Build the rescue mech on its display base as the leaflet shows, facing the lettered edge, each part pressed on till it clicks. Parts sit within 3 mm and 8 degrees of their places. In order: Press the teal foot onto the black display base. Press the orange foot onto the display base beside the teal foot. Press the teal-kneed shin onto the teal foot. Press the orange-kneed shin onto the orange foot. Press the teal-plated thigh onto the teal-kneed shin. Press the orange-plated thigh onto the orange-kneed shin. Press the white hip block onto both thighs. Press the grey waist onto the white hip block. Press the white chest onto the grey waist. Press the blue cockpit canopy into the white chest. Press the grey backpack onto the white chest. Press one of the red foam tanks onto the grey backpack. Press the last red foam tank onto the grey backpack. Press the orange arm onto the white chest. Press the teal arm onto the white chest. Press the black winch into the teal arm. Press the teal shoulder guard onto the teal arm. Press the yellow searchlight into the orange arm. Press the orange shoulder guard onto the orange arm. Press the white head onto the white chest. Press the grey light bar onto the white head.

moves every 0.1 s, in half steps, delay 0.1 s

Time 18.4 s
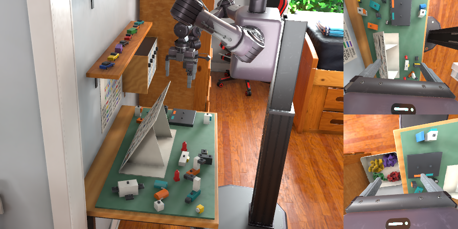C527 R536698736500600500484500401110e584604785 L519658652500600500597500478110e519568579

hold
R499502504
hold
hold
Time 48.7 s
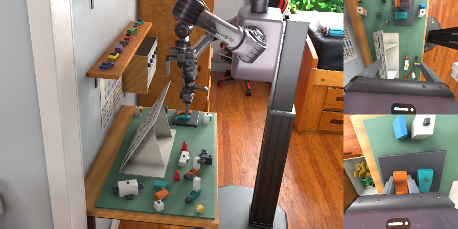C527 R533733714500600500484500401034e568633772 L519658652500600500597500478110e519568580

R503500500
R503496500
hold
hold
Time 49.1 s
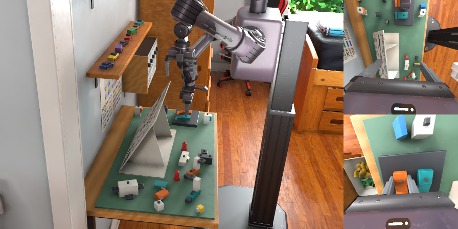C527 R533733714500600500484500401033e568633772 L519658652501600500597500478110e519568580

R501494499500500500512
hold
hold
hold
hold
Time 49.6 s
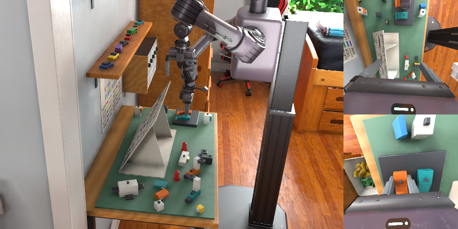C527 R533733714500600500484500401034e568633772 L519658652500600500597500478110e519568580

hold
hold
R501498499
R501488499
R501476499
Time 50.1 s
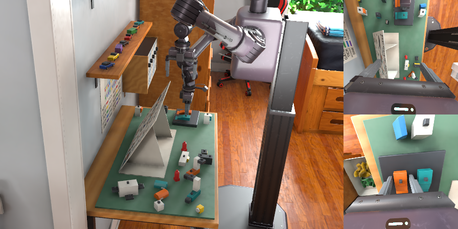C527 R533733714500600500484500401045e568632772 L519658652500600500597500478110e519568580

R499464499500502500500
R494460497
R494472497 Le507488504
R499490499 Le513476506
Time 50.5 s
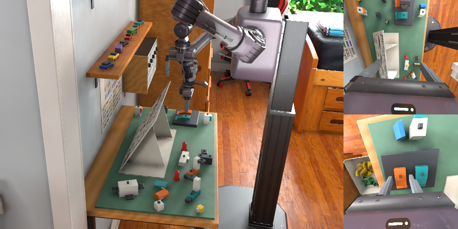C527 R532726714500600500483500401045e568630773 L519658652500600500597500478110e519568580

R501498499500500500494 L503498500500500500494e517472508
R480490495500502500500 L504498501500506500500e512480508
R446476492500504500500 L506500503501516501500e505490507
R411474485500504500500 L509510511501530501494
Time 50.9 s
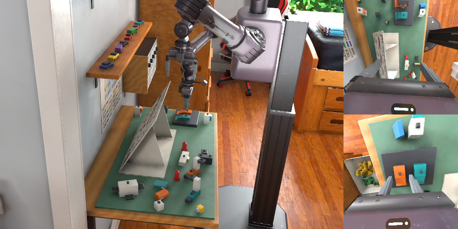C527 R530724714500600500483500402045e566630773 L519658652500600500597500476107e522563581

R390484482501506501500e431490451 L520522523500546500494
R383496484501506501500 L530536535500560500494
R380502486500504500500 L538546545500568500494
R388508490500504500500 L542552546500570500494e483510573
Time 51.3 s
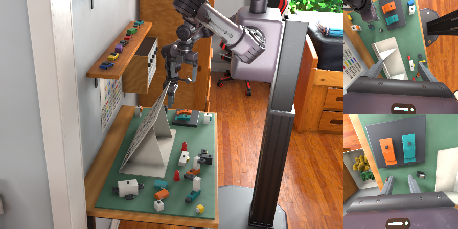C527 R507721711500600500479500402039e553628763 L523662657500600500584500445095e520563589

R395510494501506501500 L542556546501572501494e487512577
R411510498 L543560542501572501494e489518578
R428508500500502503500 L540560539500572500494e493522580
R449506503500502503500 L539560538501572499494e497526575
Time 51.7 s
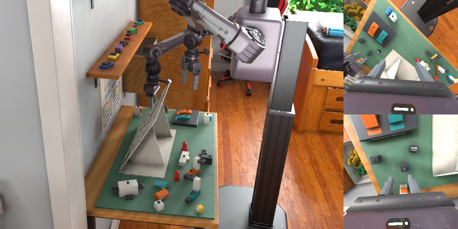C527 R484723709501600500475500403039e541628747 L532675667500600500542500409083e517565606

R470504503500502500500 L539562535503572500494e500528572
R486500501500502500500 L537560533501572501494e505526572
L537558533501574501494e512528573
L537556533500576500494e514532569
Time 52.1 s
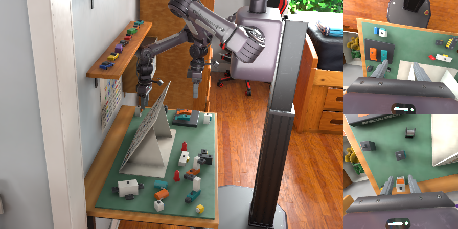C527 R475724710501600500474500403039e537628739 L539689676500600500488500401071e518571623

L534554534500576500494e500552554
L534554534500576500494e485578538
L534552534503578500494e485594529
L534550534503578500494e488592522
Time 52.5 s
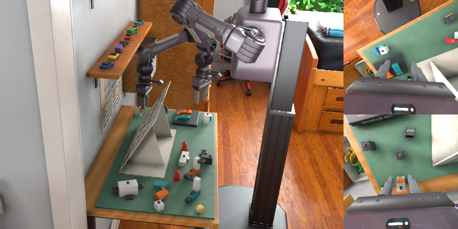C527 R475724710500600500474500403039e537628739 L547702684500600499435500424059e518583636

L533546535501578501495e497592521
L534544536500578500500e504590522
Re498500490 L533542535500576500500e510586519
L528534528501566501500e512574514
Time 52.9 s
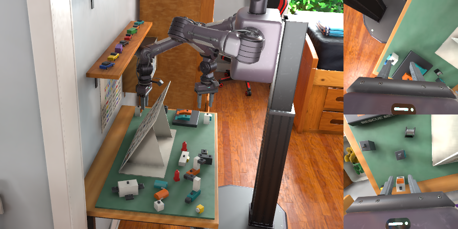C527 R475724710500600500474500403039e537628740 L553711691500600500406500467051e518603642

L522528520501554501500e512560508
L515520513501540501500e510540507
L509512508500524500500e506522503
L504504504500512500500e501512499
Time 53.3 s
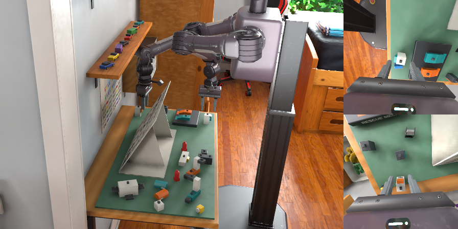C527 R475724710500600500474500403039e537628739 L559719697500600500401500513051e520616645

hold
hold
L501506496
L503514494e498522490
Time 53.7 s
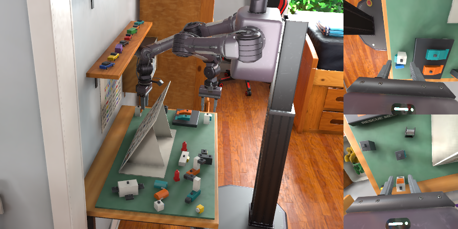C527 R475724710500600500474500403039e537628739 L559720698500600500402500521051e521618645

L503526494500502500500e501538487
L501534496e504544487
L501538496e506546487
L503534497500502500494e507536490
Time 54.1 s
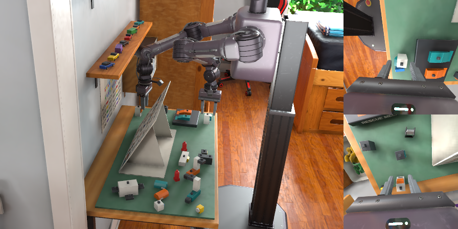C527 R475724710500600500474500403039e537628739 L560726697500600500402500522051e522625643

L501524499e505524494
L501514499e503516494
Le501512493
hold
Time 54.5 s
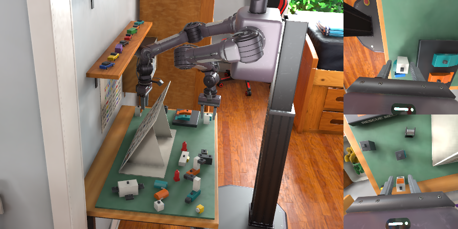C527 R475724710500600500474500403039e537628739 L560731697500600500403500523050e523631642

L501498499501500501494
hold
L501500499500500500494
hold
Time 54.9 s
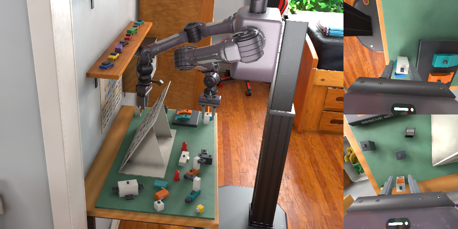C527 R475724710500600500474500403039e537628739 L560732697500600500403500523039e523632641

L501500499500500500494
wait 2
L501488499
L501476499500496500500
L500478497500480500500
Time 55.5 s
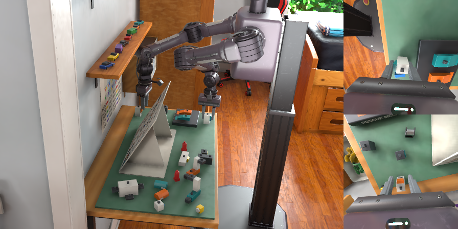C527 R475724710500600500474500403039e537628739 L560731697500600500403500523038e523631641

L501486496500460500500
L498488496500440500500
L493484493500424500500
L485480489500418500500e489504479
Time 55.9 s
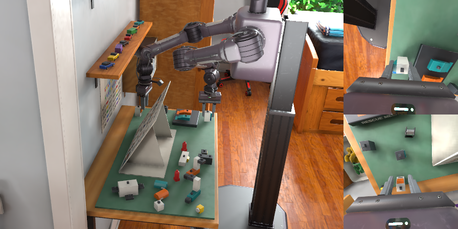C527 R475724710500600500474500403039e537628739 L559727697500600500400500494038e522632639

L475478489501416501500e482482484
L468480490500416500500e479468487
L463482493500414500500e481468488
L464484498500414500500e485476489
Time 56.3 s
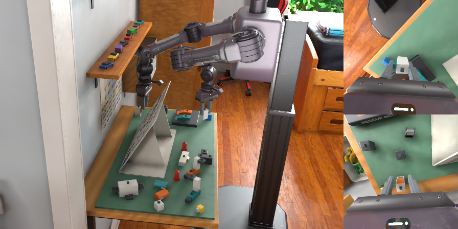C527 R475724710500600500474500403039e537628739 L555723695500600501419500442038e519630636

L469488502500414500500e490478496
L471488506500414500500e493486496
L472488507500414500500e494486497
L471488506500412500500e496490496
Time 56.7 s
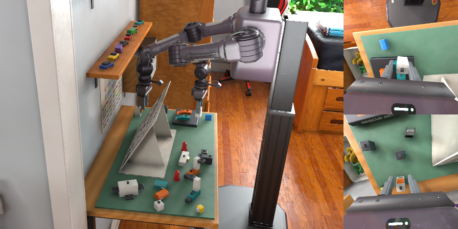C527 R475724710500600500474500403039e537628739 L546720696500600500479500402038e516625634

L471486506500412500500e496486499
L471486506500414500500e496490496
L468486506500416500500e496488499
L466486502500414500500e494488495
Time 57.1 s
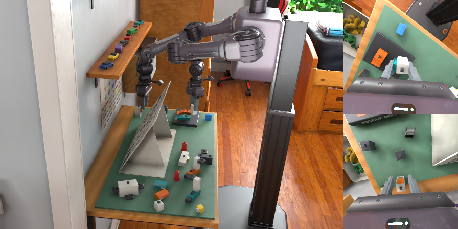C527 R475724710500600500474500403039e537628739 L539717698500600500544500410038e515623633

L466486502500416500500e495496493
L470492500500422500500e496490496
L479498500500430500500e497496495
L486502501501444501500e500510494
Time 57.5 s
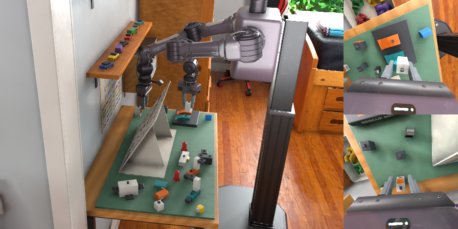C527 R475724710500600500474500403039e537628739 L532715698500600500589500454038e514620632

L493508499500460500500e503516497
L499514499500478500500
L501516499
L503510497
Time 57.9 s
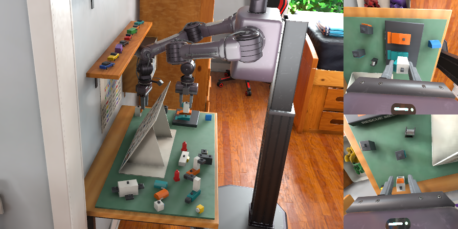C527 R475724710500600500474500403039e537628739 L530717699500600500599500484038e514623632

hold
hold
hold
L501504499
L503512500
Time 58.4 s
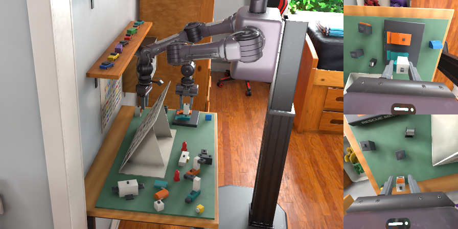C527 R475724710500600500474500403039e537628739 L530718699500600500599500484038e515624632

L503516500
L501516499
L501516499
L501518499
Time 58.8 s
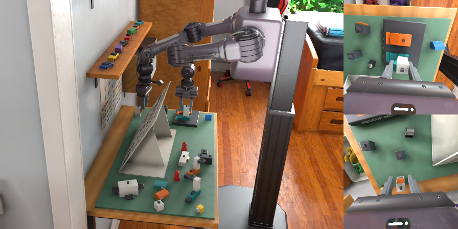C527 R475724710500600500474500403039e537628739 L530722699500600500599500484038e515625632

L501518499
L501522499
L501522499
L500520497
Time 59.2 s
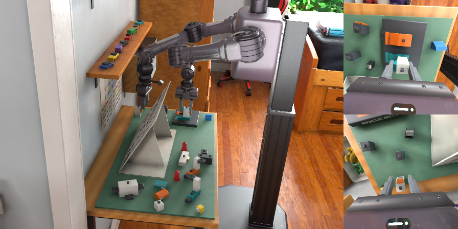C527 R476724709500600500474500403039e537628739 L530723699500600500599500484038e516626633

L500512497
L500504497
L500502497
hold
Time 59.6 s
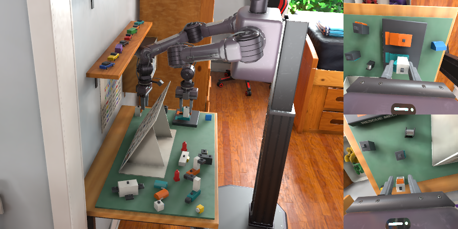C527 R475724709500600500474500403039e537628739 L530723699501600500599499484038e516626632

hold
hold
L501500499499498501513
hold
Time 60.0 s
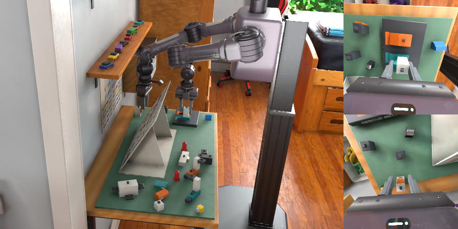C527 R475724710500600500474500403039e537628739 L530723699501600500599499484038e516626632

hold
hold
hold
hold
hold
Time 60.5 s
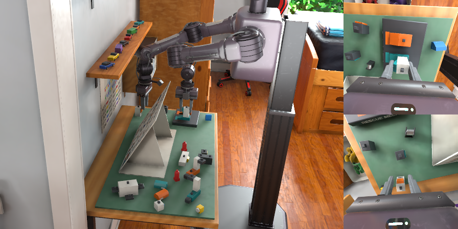C527 R475724710500600500474500403039e537628739 L530723699500600500599500485042e516626632

L503498497
L501486496
L500474497
L500460497e491476498
